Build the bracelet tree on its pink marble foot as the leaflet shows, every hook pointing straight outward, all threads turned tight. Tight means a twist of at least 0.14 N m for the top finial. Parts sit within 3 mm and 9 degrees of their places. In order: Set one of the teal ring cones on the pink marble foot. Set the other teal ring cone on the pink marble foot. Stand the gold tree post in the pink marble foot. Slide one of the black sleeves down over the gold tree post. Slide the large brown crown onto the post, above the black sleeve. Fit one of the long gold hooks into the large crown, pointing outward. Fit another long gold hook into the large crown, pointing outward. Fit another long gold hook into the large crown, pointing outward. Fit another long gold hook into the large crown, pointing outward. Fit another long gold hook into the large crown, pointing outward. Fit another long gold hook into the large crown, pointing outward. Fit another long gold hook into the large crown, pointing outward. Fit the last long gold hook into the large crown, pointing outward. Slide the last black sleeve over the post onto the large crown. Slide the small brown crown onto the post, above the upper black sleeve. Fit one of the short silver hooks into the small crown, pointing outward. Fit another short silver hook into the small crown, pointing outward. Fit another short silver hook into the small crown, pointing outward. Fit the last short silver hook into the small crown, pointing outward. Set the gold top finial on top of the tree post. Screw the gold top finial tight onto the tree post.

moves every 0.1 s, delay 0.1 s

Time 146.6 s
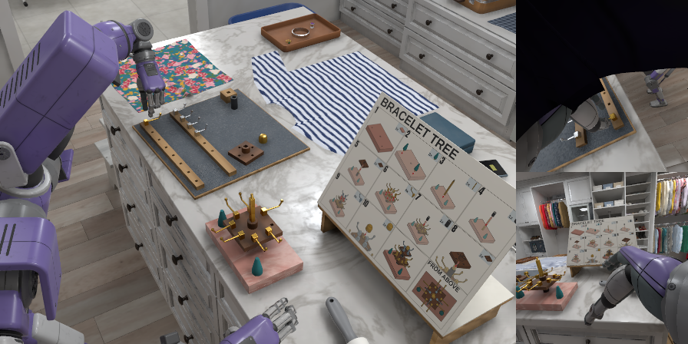C540 R498714405509564576588459524096t515488623i521606624m504606625r487607622e409710327 L419731601487599491445500583011t514471624i515435626m507456574r490459566e373678570

L497511498500499500500
L495514497
L495514497
L496512497
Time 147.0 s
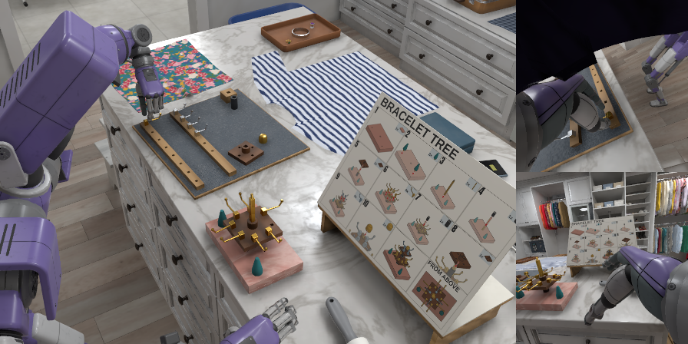C540 R498714405509564576588459524096t515488623i521606624m504606625r487607622e409710327 L418737600487599491444500583011t514471624i515435626m507456574r490459566e371679570

L497509498
L498504499
hold
L500500500
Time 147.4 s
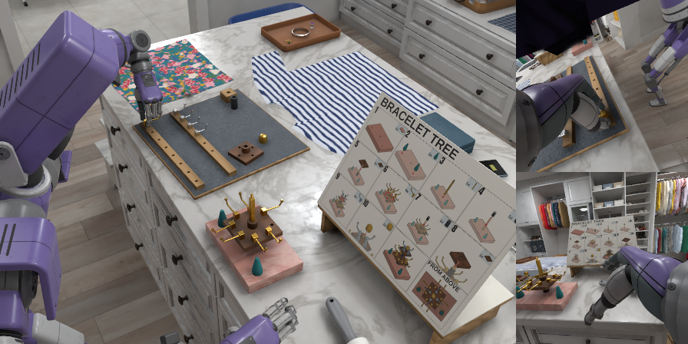C540 R498714405509564576588459524096t515488623i521606624m504606625r487607622e409710327 L417739600487599491444500583011t514471624i515435626m507456574r490459566e370679570

hold
Lt500497500i500505500
Lt500495500i500507500
Lt501495500i501507500
Lt500495500i501508500
Lt500495500
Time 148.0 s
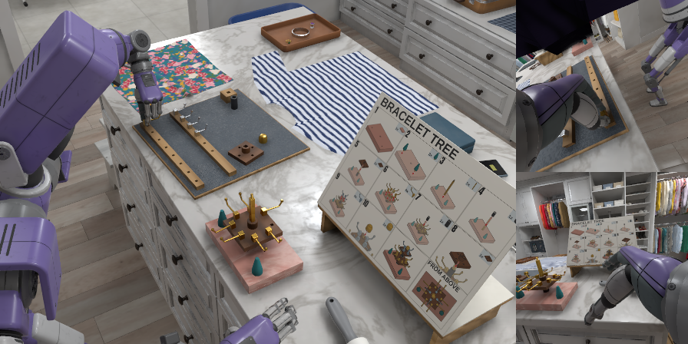C540 R498714405509564576588459524096t515488623i521606624m504606625r487607622e409710327 L417739600487599491444500583002t515466625i516441627m507456574r490459566e370679570

Lt500498499i501506498
Lt501495498i502510496m500500499r500500499
Lt501490496i502513495m500500497r500500497
L500499500t501487496i502513495
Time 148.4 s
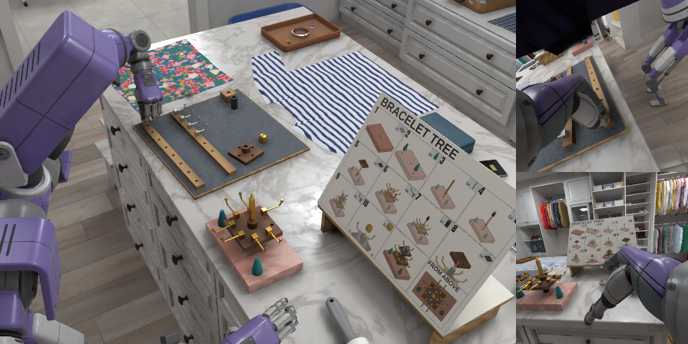C540 R498714405509564576588459524096t515488623i521606624m504606625r487607622e409710327 L417739599487599491444500583001t515466624i516443626m507456573r490459564e370679570

L500491500m500500497r500500497
L501480499m500500497r500500497
L506468492t501489496m500500497
L513460482m500500497r500500497
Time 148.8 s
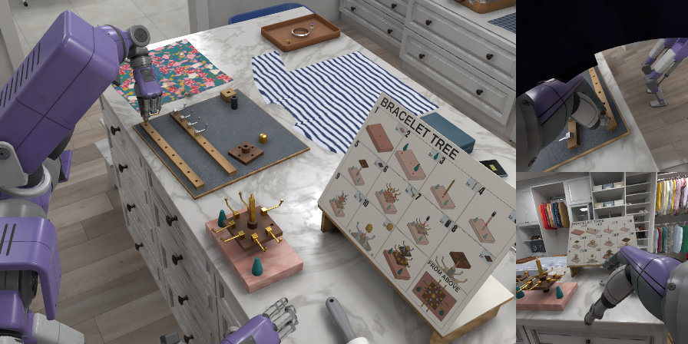C540 R498714405509564576588459524096t515488623i521606624m504606625r487607622e409710327 L418731598487599491444500583001t515466624i516444626m507456569r490459561e368679569

L523460470501501500500
L530465461t502488497m500500497r500499497
L534472456
L536478453500500499500m500500497r500499498
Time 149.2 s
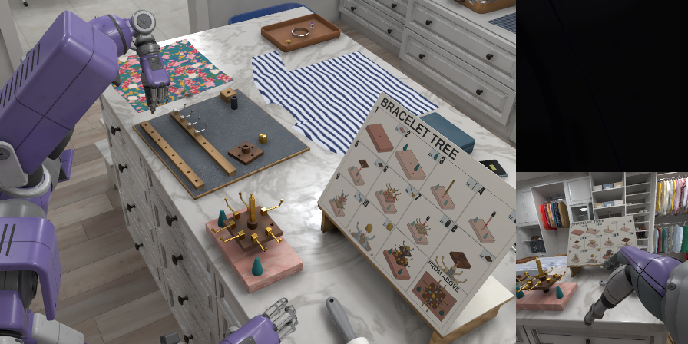C540 R498714405509564576588459524096t515488623i521606624m504606625r487607622e409710327 L429716583487599493445499583001t515466624i516444626m507456565r490459557e366678569

L538483452
L538486451499501499500
L539489450500501499500m500499499r500499499
L539491449500501499500
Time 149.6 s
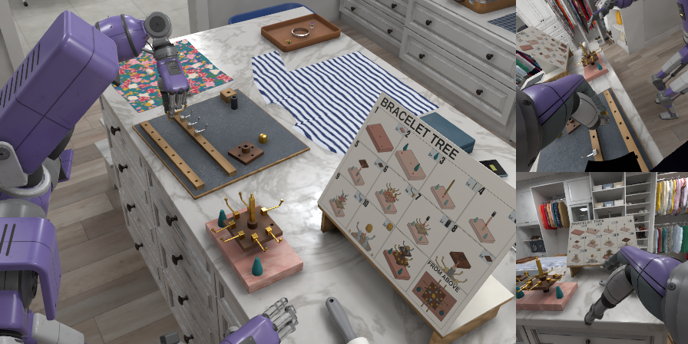C540 R498714405509564576588459524096t515488623i521606624m504606625r487607622e409710327 L446709561488599494446498584001t515466624i516444626m507456563r490458556e372676570

L539493450500501499500
L539495450
Re500500500 L539497450500501499500e535491500
L538498451500501498500
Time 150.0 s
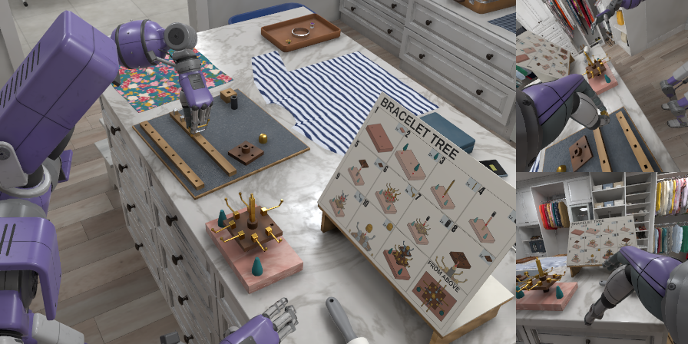C540 R498714405509564576588459524096t515488623i521606624m504606625r487607622e409710327 L462707539488599495447498585001t515466624i516444626m507455563r490457555e387673570

L538498451
L539501450500500499500
L540503450501501499500
L539504451e547489485
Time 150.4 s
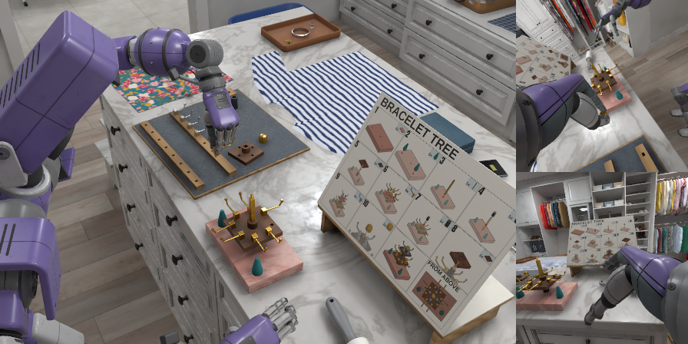C540 R498714405509564576588459524096t515488623i521606624m504606625r487607622e409710327 L479707517490599497448497585001t515466624i516444626m507455563r490457555e406670567

L539506451
L538507451501500498500
L539510450
L538513452e545500469
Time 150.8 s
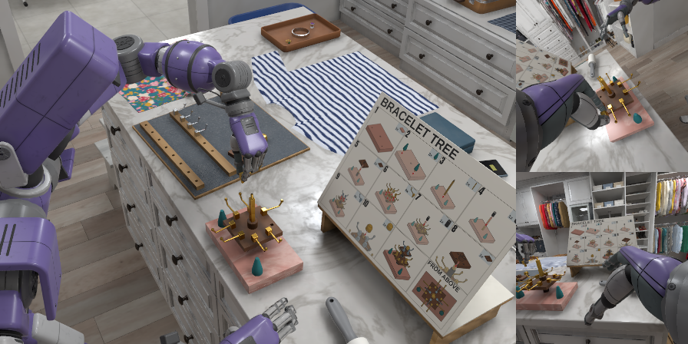C540 R498714405509564576588459524096t515488623i521606624m504606625r487607622e409710327 L495709495491600498448497586001t515466624i516444626m507455563r490457555e427667556

L534519457500501499500e539502469
L528522466e530504473
L518522479e518507483
L508517493
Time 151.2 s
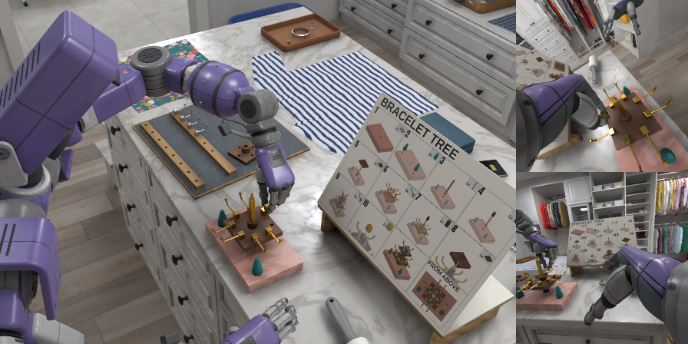C540 R499714405509564576588459524096t515488623i521606624m504606625r487607622e409710327 L507718480491600498449497586001t515466624i516444626m507455563r490457555e440668545

L502510500
hold
L500501501
hold
hold
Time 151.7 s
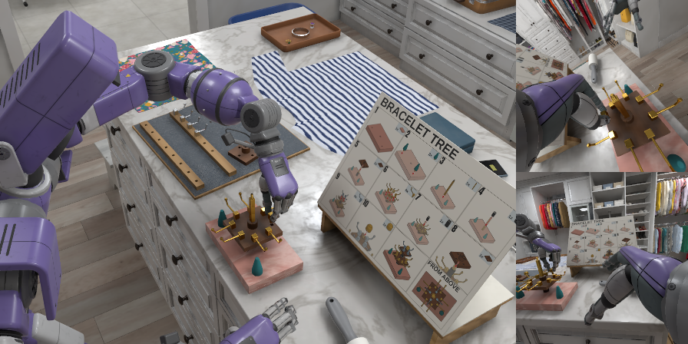C540 R498714405509564576588459524096t515488623i521606624m504606625r487607622e409710327 L507720480491600498449498586001t515466624i516444626m507455563r490457555e440670544

hold
L500500500
hold
L500501500501500499500
L501502499502500499500
L501503499502499500500
